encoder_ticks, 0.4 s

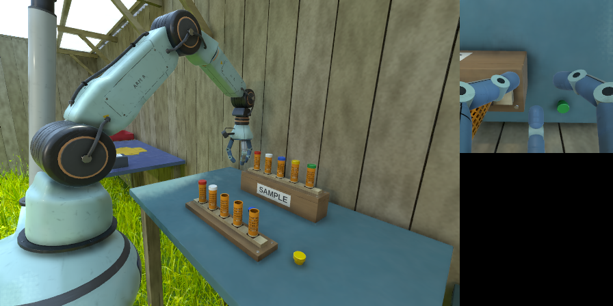R joints -10 30 85 -2 59 -49, 534 97 122, -1 -1 -100, 49 87 -1, 41, tips 0 -29 146, 25 14 147, -25 14 147. Torso joints 280. Base. Camera -57 -517 346, 64 74 -22, 76 -65 2
1930,2385,3010,2026,2721,1488,41,0,-29,146,25,14,147,-25,14,147,280,0,0,2048

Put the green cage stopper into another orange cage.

1902,2574,2739,2025,2798,1513,41,0,-29,146,25,14,147,-25,14,147,280,0,0,2048
